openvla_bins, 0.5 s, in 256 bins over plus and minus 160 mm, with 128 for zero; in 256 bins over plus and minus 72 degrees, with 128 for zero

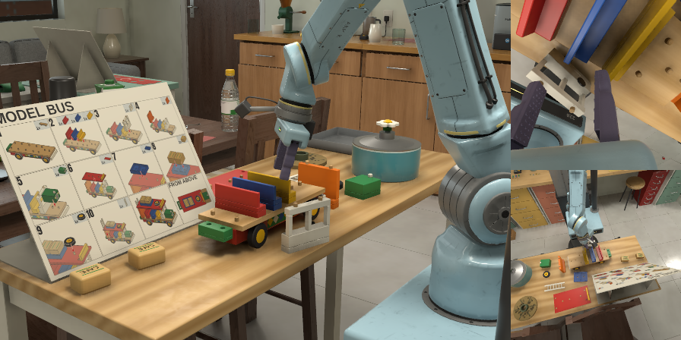R 46 -12 1268, -24 93 26, -14 -30 94, 52. Camera 485, 0 -96 -28

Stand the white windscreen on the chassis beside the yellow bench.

145 150 101 126 83 117 184
